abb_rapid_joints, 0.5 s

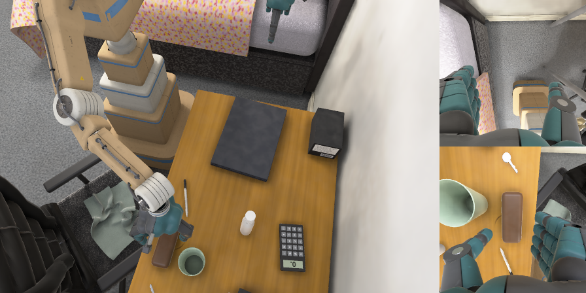R joints 28 59 47 44 -87 152, 463 -753 84, -1 -16 -99, -100 0 1, 91, tips 0 -60 181, 43 57 184, 14 57 184, -14 57 184, -43 57 184. L joints 50 13 59 15 -106 98, 653 241 96, 0 0 -100, 0 -100 0, 156, tips 0 97 180, 43 -93 183, 14 -93 183, -14 -93 183, -43 -93 183. Torso joints 520. Camera 677 -910 1055, -11 45 -89, 97 24 0
T_ROB_R: MoveAbsJ [27.8,59.4,47.0,44.1,-87.1,151.9], vmax, fine, tool0;
T_ROB_R: g_MoveTo 91.1;
T_ROB_R: Set_thumb [0.0,-59.7,180.7];
T_ROB_R: Set_index [42.7,57.3,183.6];
T_ROB_R: Set_middle [14.2,57.3,183.6];
T_ROB_R: Set_ring [-14.2,57.3,183.6];
T_ROB_R: Set_little [-42.7,57.3,183.6];
T_ROB_L: MoveAbsJ [49.5,13.4,59.2,15.3,-106.1,97.6], vmax, fine, tool0;
T_ROB_L: g_MoveTo 156.4;
T_ROB_L: Set_thumb [0.0,96.6,180.2];
T_ROB_L: Set_index [42.7,-93.4,183.4];
T_ROB_L: Set_middle [14.2,-93.4,183.4];
T_ROB_L: Set_ring [-14.2,-93.4,183.4];
T_ROB_L: Set_little [-42.7,-93.4,183.4];
Set_torso [520.3];

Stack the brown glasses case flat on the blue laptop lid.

T_ROB_R: MoveAbsJ [30.5,59.1,42.1,42.5,-85.3,149.7], vmax, fine, tool0;
T_ROB_R: g_MoveTo 91.6;
T_ROB_R: Set_thumb [0.0,-60.3,180.6];
T_ROB_R: Set_index [42.7,57.1,183.6];
T_ROB_R: Set_middle [14.2,57.1,183.6];
T_ROB_R: Set_ring [-14.2,57.1,183.6];
T_ROB_R: Set_little [-42.7,57.1,183.6];
T_ROB_L: MoveAbsJ [49.6,13.4,59.2,15.3,-106.1,97.6], vmax, fine, tool0;
